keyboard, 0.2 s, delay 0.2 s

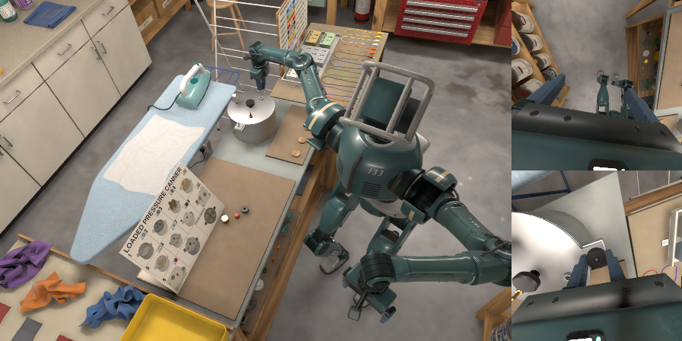R -104 1243 1478, 1 100 -1, 50 0 86, 32. L 174 986 308, 0 100 1, -65 0 76, 110. Base. Camera 1409, -9 79 60, 99 11 0

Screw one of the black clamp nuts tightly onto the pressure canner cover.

R> z15
